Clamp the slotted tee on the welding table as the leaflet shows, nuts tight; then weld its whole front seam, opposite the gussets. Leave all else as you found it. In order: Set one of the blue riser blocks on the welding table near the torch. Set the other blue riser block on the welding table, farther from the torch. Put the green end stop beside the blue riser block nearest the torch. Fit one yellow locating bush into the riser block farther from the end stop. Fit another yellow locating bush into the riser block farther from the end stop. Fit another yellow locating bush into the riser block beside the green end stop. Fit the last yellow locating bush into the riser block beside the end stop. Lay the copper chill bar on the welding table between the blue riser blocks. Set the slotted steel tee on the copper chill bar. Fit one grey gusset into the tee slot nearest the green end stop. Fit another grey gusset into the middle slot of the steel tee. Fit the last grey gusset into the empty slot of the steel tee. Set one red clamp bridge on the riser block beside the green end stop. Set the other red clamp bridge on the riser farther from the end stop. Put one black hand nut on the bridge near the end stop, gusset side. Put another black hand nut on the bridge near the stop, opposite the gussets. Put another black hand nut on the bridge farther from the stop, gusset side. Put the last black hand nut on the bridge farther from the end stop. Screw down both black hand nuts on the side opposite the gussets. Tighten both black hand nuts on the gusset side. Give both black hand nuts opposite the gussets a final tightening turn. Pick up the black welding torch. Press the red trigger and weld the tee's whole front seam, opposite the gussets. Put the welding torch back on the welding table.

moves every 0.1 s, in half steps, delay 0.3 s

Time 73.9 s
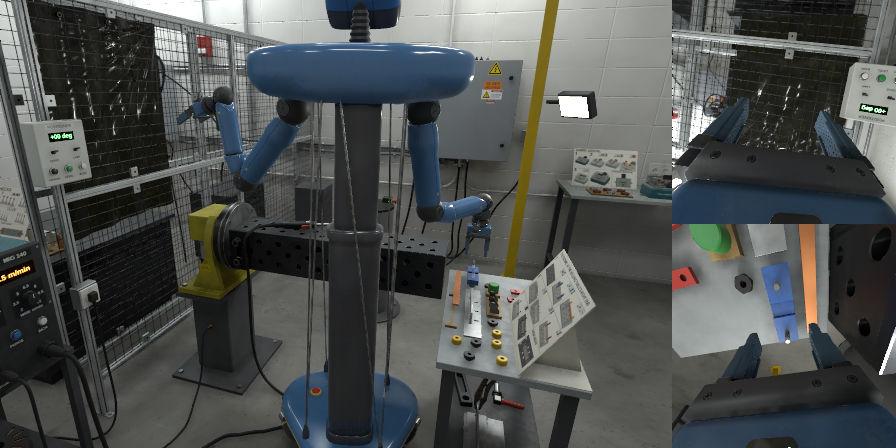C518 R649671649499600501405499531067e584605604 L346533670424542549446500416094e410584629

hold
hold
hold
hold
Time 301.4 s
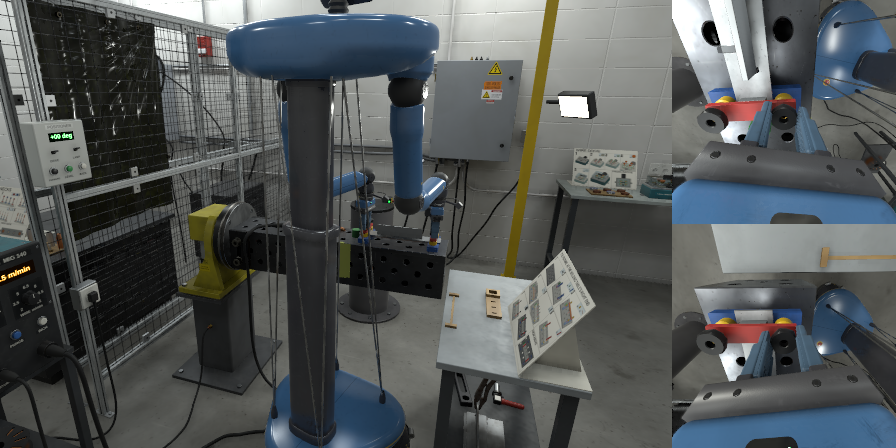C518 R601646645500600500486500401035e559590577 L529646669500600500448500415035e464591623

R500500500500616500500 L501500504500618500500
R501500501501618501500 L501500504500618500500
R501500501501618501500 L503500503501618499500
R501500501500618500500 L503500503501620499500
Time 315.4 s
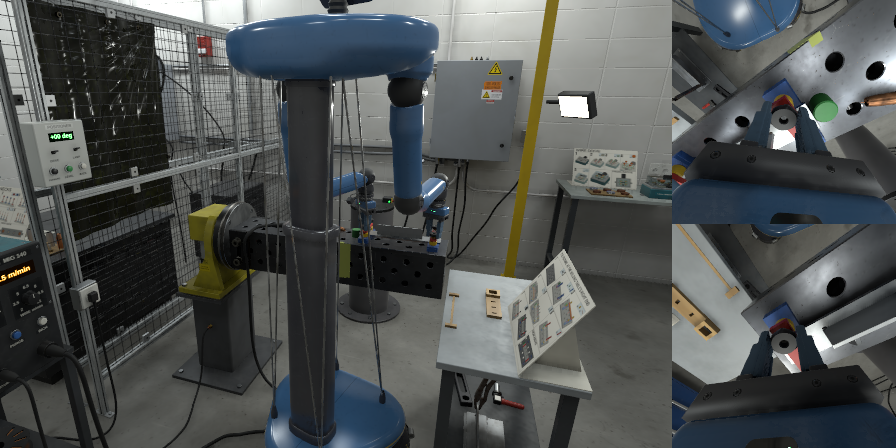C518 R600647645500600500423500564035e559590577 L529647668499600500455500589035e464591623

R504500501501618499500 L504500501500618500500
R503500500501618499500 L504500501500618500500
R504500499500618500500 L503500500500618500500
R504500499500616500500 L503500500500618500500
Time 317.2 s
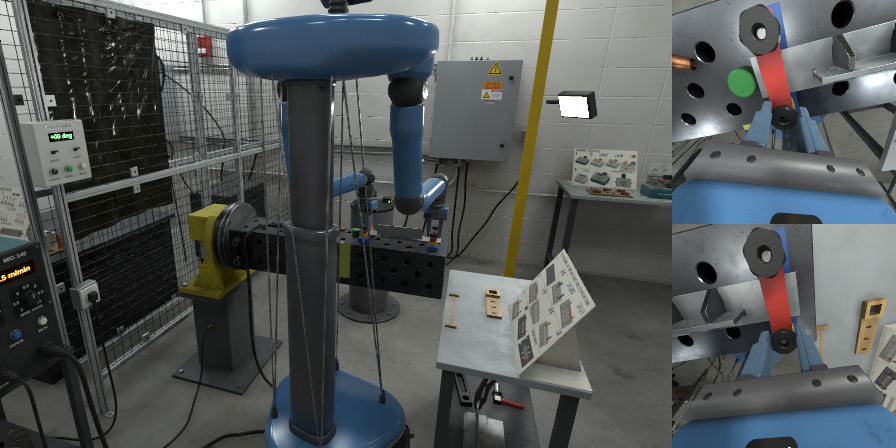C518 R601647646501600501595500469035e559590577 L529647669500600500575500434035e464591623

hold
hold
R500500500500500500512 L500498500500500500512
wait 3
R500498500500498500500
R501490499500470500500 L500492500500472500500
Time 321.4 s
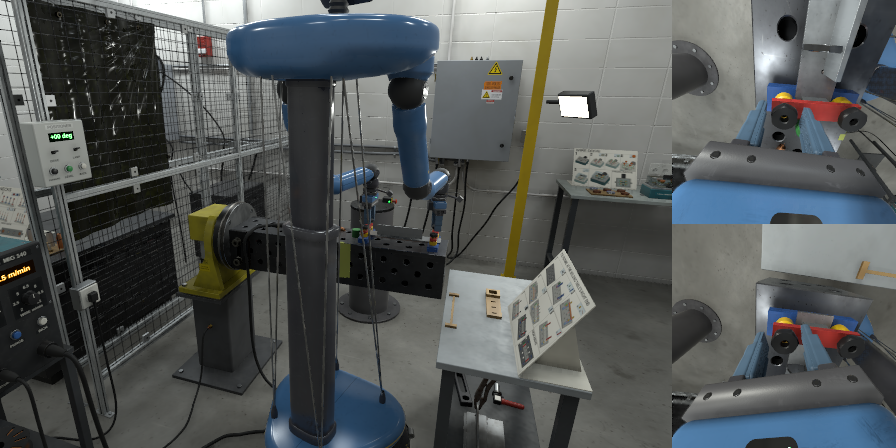C518 R608646667500600500500500400047e569582598 L536646691500600500460500408047e477588637

R500498500500610500490 L500498500500608500500
R500498500500610500490 L500498500500608500500
R500498500500610500500 L500498500500608500500
R500498500500610500500 L500500500500608500500
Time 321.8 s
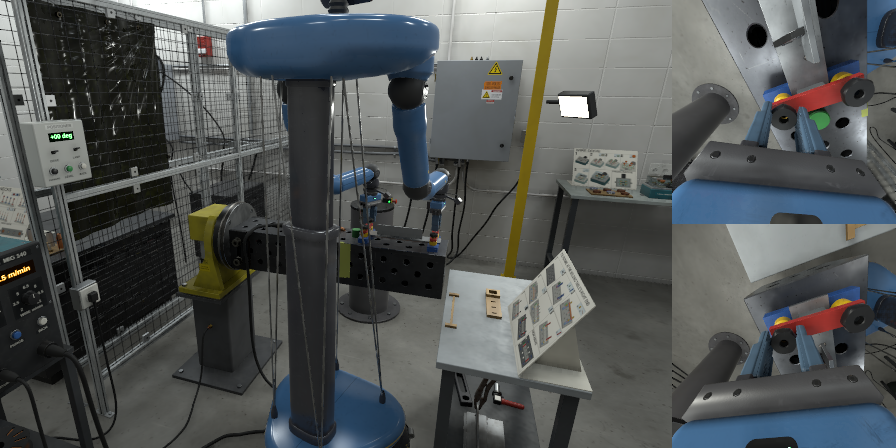C518 R608646667500600500457500410035e569582597 L536646690500600500425500434034e477588637

R500498500500610500500 L501500501500610500500
R500498500500610500500 L501498501500610500500
R500498500500610500500 L501500501500608500500
R500498500500610500500 L501500501500608500500
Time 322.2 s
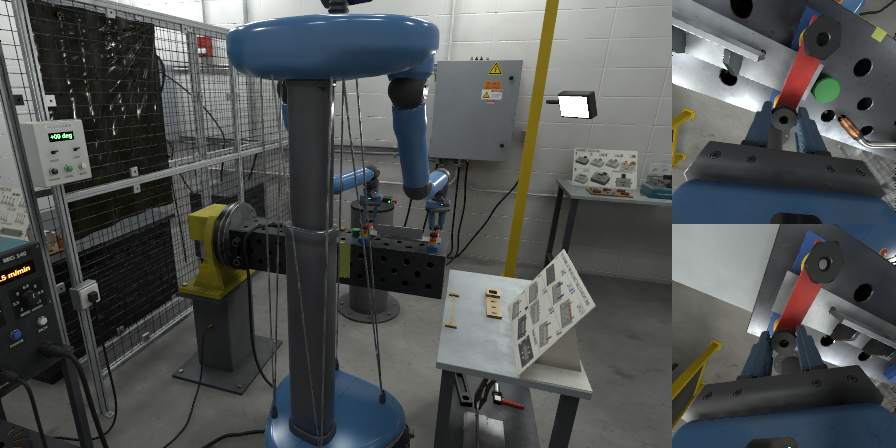C518 R608646667500600500402500482035e569582597 L536646690500600500402500521034e477588637

R500498500500610500500 L503500500500608500500
R501498499500610500500 L503500500500608500500
R501498499500610500500 L503500500500608500500
R500498500500610500500 L503500500500608500500
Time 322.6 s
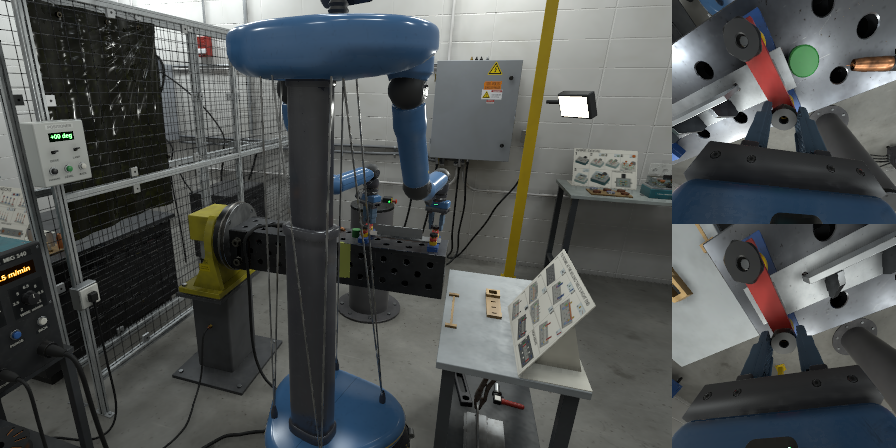C518 R608646667500600500415500552035e569582597 L536646690500600500440500580034e477588637

R500498500500610500500 L501500499500608500500
R501498499500610500500 L501500499500608500500
R501498499500610500500 L501500499500608500500
R501498499500610500500 L501500499500608500500
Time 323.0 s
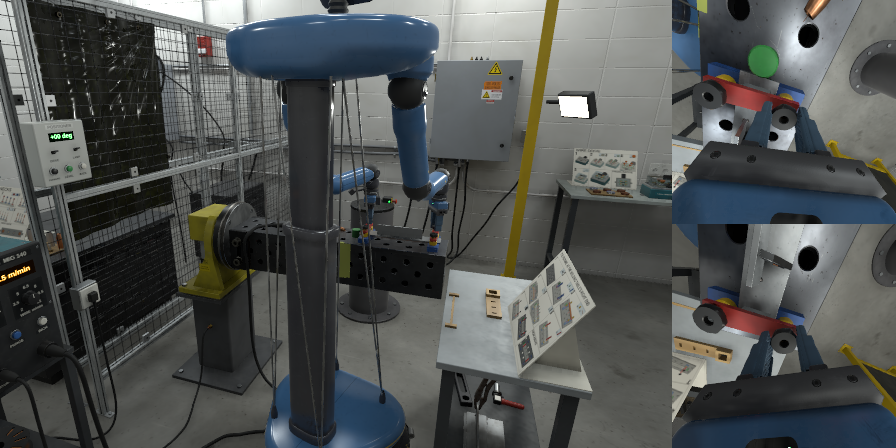C518 R608646667500600500481500598035e569582597 L536646691499600500518500598034e477588637

R501498499500610500500 L501500499500610500500
R501498499500610500500 L501500499500608500500
R501498499500610500500 L501500499500608500500
R501498499500610500500 L501500499500608500500
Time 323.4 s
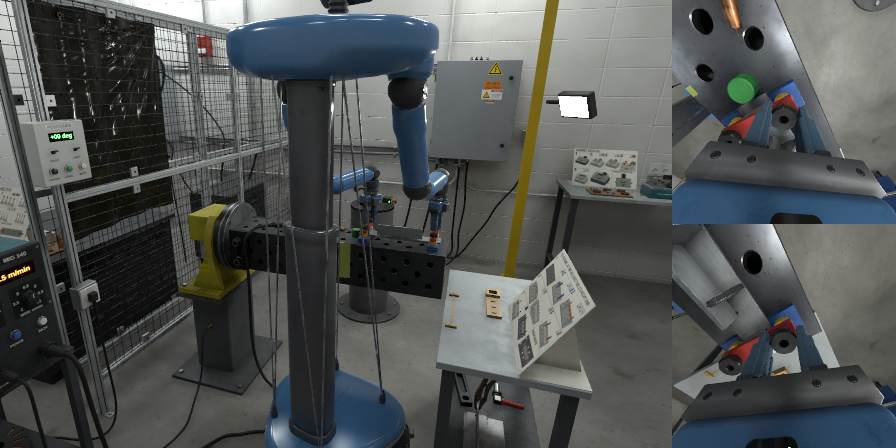C518 R608646667500600500569500573035e569582597 L536646691500600500589500545034e477588637

R501498499500602500512 L501500499500600500513
R501498499500564500500 L501498499500564500500
R501498499500522500500
hold
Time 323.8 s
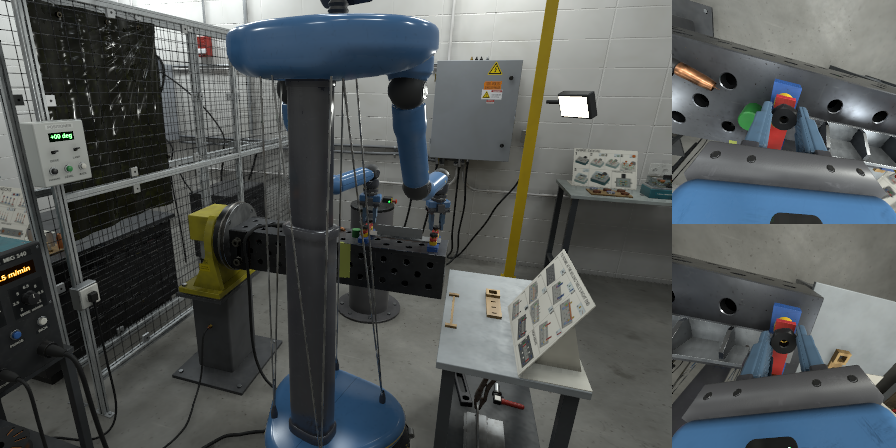C518 R608646667500600500600500498035e569582597 L536646691500600501594500465034e477588637

R499500499500492500500 L500500500500492500500
R497500500500454500500 L499500501500454500500
R499500501500412500500 L497500500500414500500
R500500500500394500500 L499500499500396500500
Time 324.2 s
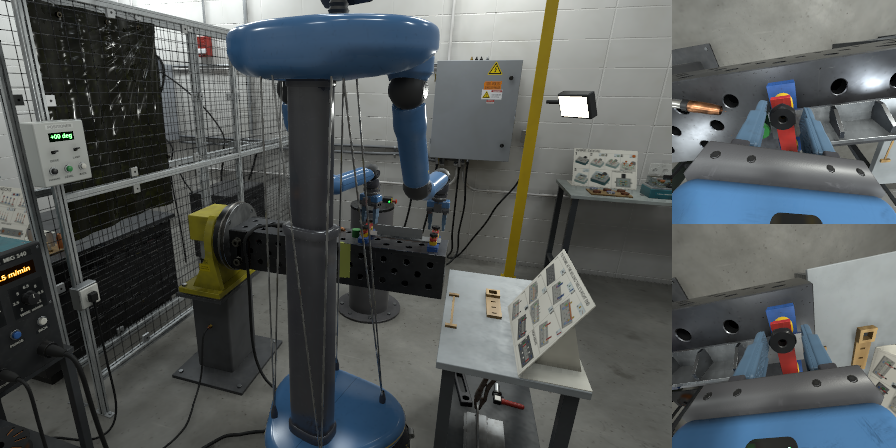C518 R608646667500600500595500470047e569582597 L537646690500600501580500440047e477588637

R500500500500390500500 L500500500500392500500
R499500499500390500500 L500500500500392500500
R500498500500390500500 L500498500500392500500
R500498500500390500500 L499498499500392500500
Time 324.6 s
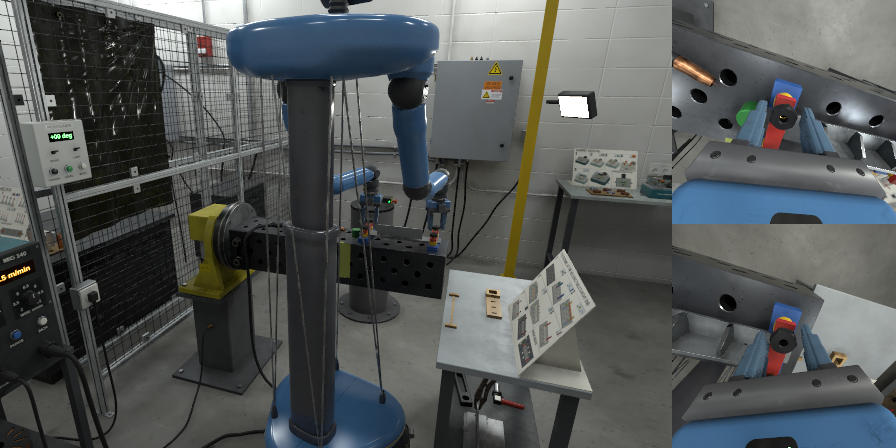C518 R608646667500600500599500514047e569582597 L536646691500600500598500480047e477588637

R500500500500390500500 L500500500500392500500
R499500499500390500500 L500500500500392500500
R499500499500390500500 L500500500500392500500
R500500500500390500500 L499500499500392500500
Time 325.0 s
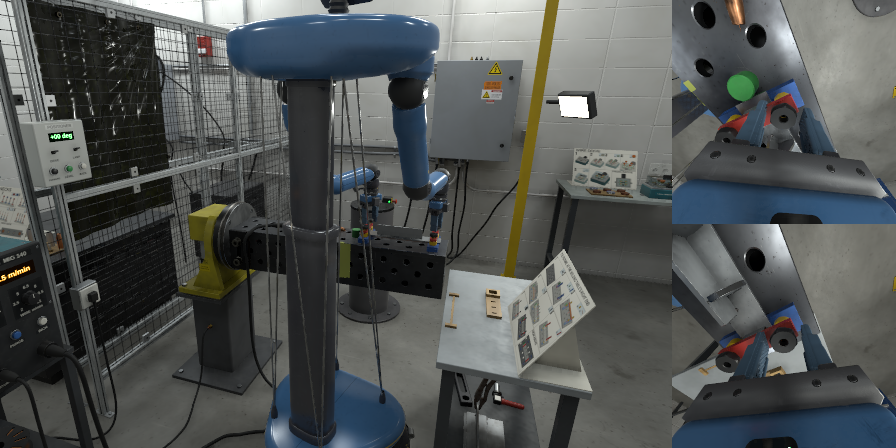C518 R608646667500600500547500588047e569582597 L536646691500600500575500566047e477588637

R500500500500390500500 L500500500500390500500
R500498500500392500500 L500498500500392500500
R500498500500390500500 L500498500500392500500
R500498500500390500500 L499500499500392500500
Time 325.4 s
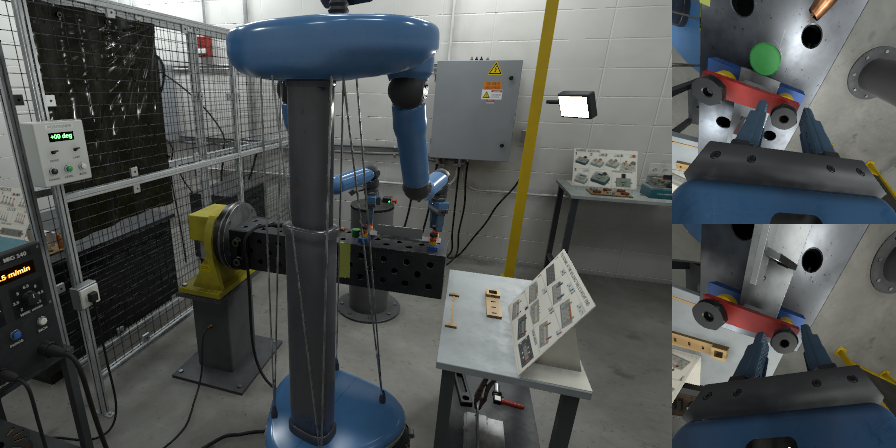C518 R608646667500600500476500597047e569582597 L536646691499600500513500599047e477588637

R500500500500390500500 L500500500500392500500
R500500500500390500500 L500500500500392500500
R500500500500392500500 L500500500500392500500
R500498497500392500500 L500500500500392500500
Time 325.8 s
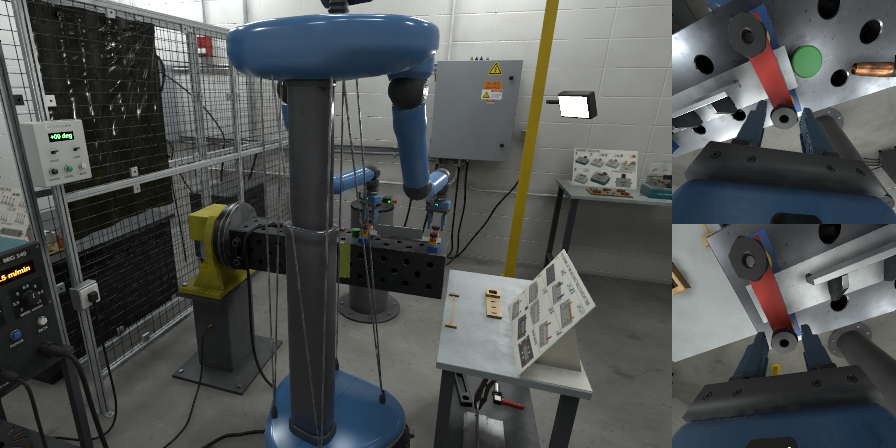C518 R608646667500600500412499547047e569582597 L536646691499600500436500577047e477588637

R500498497500390500500 L501498499501392499500
R500500500501390499500 L500498497501392499500
R500500500501390499500 L499500499500392500500
R499500499499390499500 L500500500500392500500
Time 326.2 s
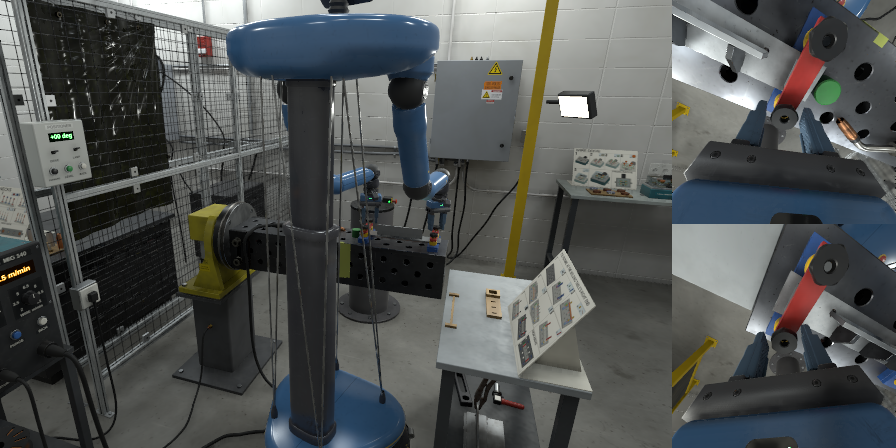C518 R608646667499600500410499457047e569582598 L536646691499600499400499494047e478588637

R500500500499398499500 L500498500500400500500
R500498500500436500500 L500500500500438500500
R500498500 L500500500500478500500
hold
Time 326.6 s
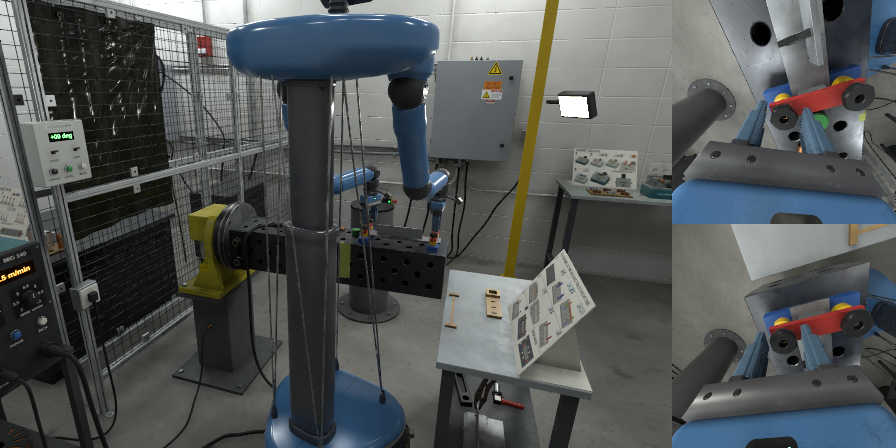C518 R608646667500600500472500404047e569582597 L536646690500600500436500423047e477588637

hold
R500500500500500500460 L500500500500502500460
R500500500500500500460 L500500500500500500460
R500500500500500500460 L500498500500500500460
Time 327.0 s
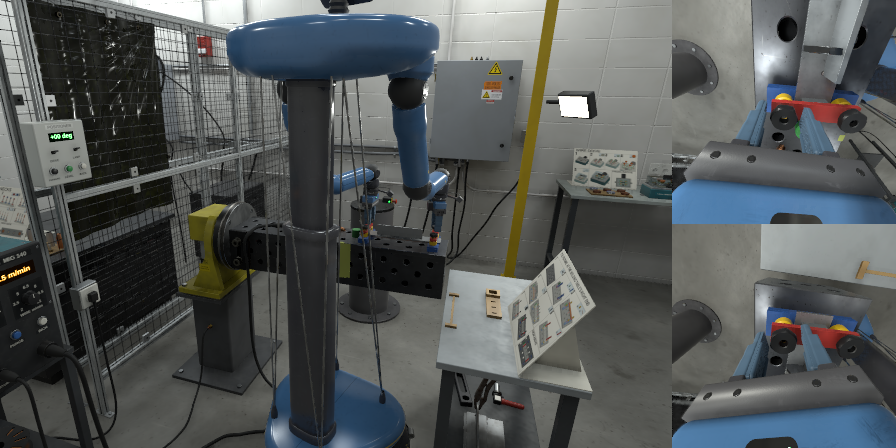C518 R608646667500600500500500400047e569582597 L536646690500600500460500408047e477588637

R500498500500500500460
L500500500500500500464
hold
R499498499500508500500 L500500500500508500500
